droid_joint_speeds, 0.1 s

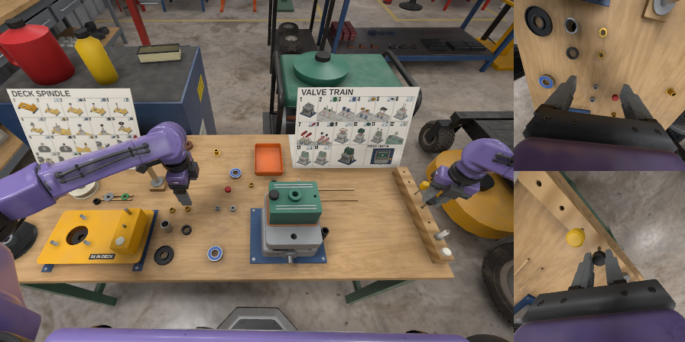R joints 118 70 32 78 -53 -73 -132, 482 -543 95, 0 0 -100, -48 -88 0, 24. L joints 79 53 90 105 -68 -100 -5, 487 212 131, 0 0 -100, 100 2 0, 80. Torso joints 808. Base. Camera 124 1 715, 60 1 -80, 1 -100 0

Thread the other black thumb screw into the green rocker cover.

[0.30, 0.19, 0.16, 0.13, -0.03, -0.51, 0.25, 1.00, -0.01, 0.00, 0.00, 0.00, -0.01, 0.01, 0.00, 0.15, 0.003, 0.000, 0.000, 0.00]
